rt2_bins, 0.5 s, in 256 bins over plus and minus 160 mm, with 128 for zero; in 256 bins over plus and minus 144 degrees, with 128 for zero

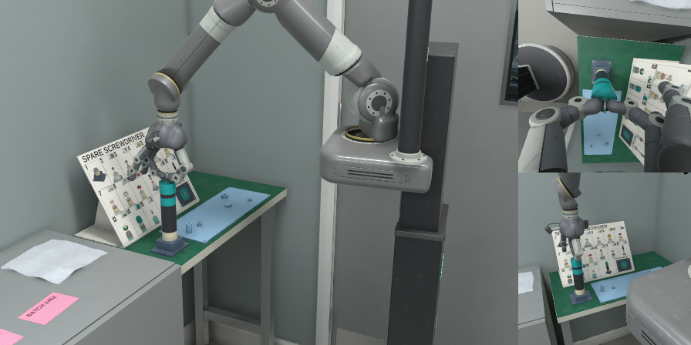R 613 90 214, 6 -1 -100, 99 -15 6, 7, tips 0 -16 157, 30 99 174, 0 14 160, -30 100 174. Base. Camera -199 1776 899, 29 -90 -34, -95 -30 0

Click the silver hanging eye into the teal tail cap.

0 128 128 121 128 128 128 255 128 128 128 128 126 129 128 128 128 128 126 128 128 128 128
